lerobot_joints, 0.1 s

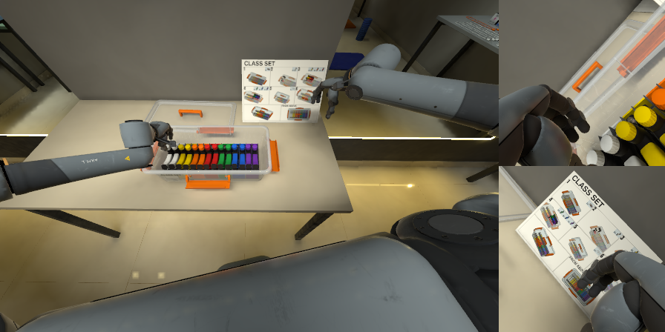R joints 40 96 -49 112 73 -45 35, 591 -391 257, 0 0 -100, 100 7 0, 74, tips 17 1 124, 28 92 125, 6 92 125, -13 40 66. L joints 69 67 -97 103 24 -43 78, 650 222 135, 16 17 -97, -97 19 -12, 38, tips 16 -19 123, 26 -74 124, 6 -73 125, -13 -40 66. Torso joints 678. Base. Camera 119 -15 661, 55 -11 -83, -20 -98 0
{"right_j1.pos": 40.0, "right_j2.pos": 95.6, "right_j3.pos": -48.6, "right_j4.pos": 112.5, "right_j5.pos": 73.2, "right_j6.pos": -44.9, "right_j7.pos": 35.2, "right_grip.pos": 78, "right_thumb_x.pos": 16.9, "right_thumb_y.pos": 1.0, "right_thumb_z.pos": 123.6, "right_index_x.pos": 27.7, "right_index_y.pos": 91.8, "right_index_z.pos": 124.7, "right_middle_x.pos": 5.6, "right_middle_y.pos": 92.1, "right_middle_z.pos": 124.8, "right_ring_x.pos": -13.1, "right_ring_y.pos": 40.2, "right_ring_z.pos": 66.2, "left_j1.pos": 68.9, "left_j2.pos": 67.3, "left_j3.pos": -96.9, "left_j4.pos": 103.4, "left_j5.pos": 23.7, "left_j6.pos": -42.8, "left_j7.pos": 77.6, "left_grip.pos": 40, "left_thumb_x.pos": 16.4, "left_thumb_y.pos": -19.2, "left_thumb_z.pos": 123.4, "left_index_x.pos": 26.1, "left_index_y.pos": -74.5, "left_index_z.pos": 124.3, "left_middle_x.pos": 5.6, "left_middle_y.pos": -73.4, "left_middle_z.pos": 124.6, "left_ring_x.pos": -13.1, "left_ring_y.pos": -40.2, "left_ring_z.pos": 66.2, "t1.pos": 678.4, "forward.pos": 0.0, "left.pos": 0.0, "turn_left.pos": 0.0}

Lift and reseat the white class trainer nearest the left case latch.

{"right_j1.pos": 40.0, "right_j2.pos": 95.6, "right_j3.pos": -48.6, "right_j4.pos": 112.5, "right_j5.pos": 73.2, "right_j6.pos": -44.8, "right_j7.pos": 35.2, "right_grip.pos": 78, "right_thumb_x.pos": 16.7, "right_thumb_y.pos": 0.7, "right_thumb_z.pos": 123.6, "right_index_x.pos": 27.8, "right_index_y.pos": 92.4, "right_index_z.pos": 124.7, "right_middle_x.pos": 5.6, "right_middle_y.pos": 92.6, "right_middle_z.pos": 124.8, "right_ring_x.pos": -13.4, "right_ring_y.pos": 40.6, "right_ring_z.pos": 65.4, "left_j1.pos": 65.4, "left_j2.pos": 65.1, "left_j3.pos": -96.2, "left_j4.pos": 99.1, "left_j5.pos": 20.8, "left_j6.pos": -39.5, "left_j7.pos": 78.9, "left_grip.pos": 33, "left_thumb_x.pos": 16.4, "left_thumb_y.pos": -23.2, "left_thumb_z.pos": 123.4, "left_index_x.pos": 26.0, "left_index_y.pos": -70.5, "left_index_z.pos": 124.3, "left_middle_x.pos": 5.6, "left_middle_y.pos": -68.4, "left_middle_z.pos": 124.6, "left_ring_x.pos": -13.3, "left_ring_y.pos": -40.5, "left_ring_z.pos": 65.8, "t1.pos": 678.4, "forward.pos": 0.0, "left.pos": 0.0, "turn_left.pos": 0.0}
